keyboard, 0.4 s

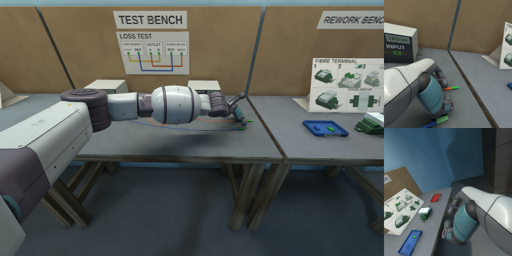R 635 162 221, 6 64 77, 100 0 -7, 9, tips 24 37 133, 26 79 135, 9 54 92. L 269 432 676, 69 72 -2, -2 -1 -100, 9, tips 24 -37 133, 26 -79 135, 9 -54 92. Base. Camera 446, 0 58 82, 100 0 0

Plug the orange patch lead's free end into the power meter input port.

L> d13 f12 w16 x6 thumb 1 -3 -1 index 1 4 -1 middle 0 -1 0
